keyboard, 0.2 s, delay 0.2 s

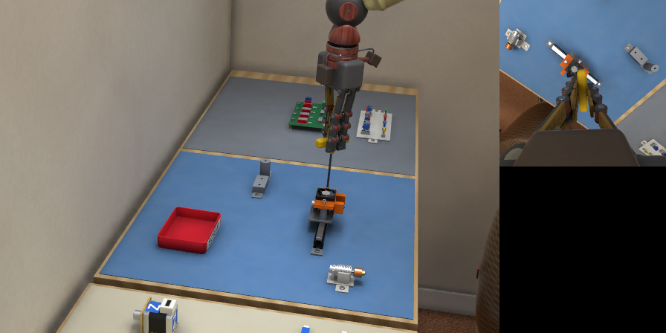R 199 656 1527, -2 100 -1, -53 0 85, 14. Camera 844, 2 43 90, 100 -4 0

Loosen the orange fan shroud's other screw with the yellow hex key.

> q25 x14
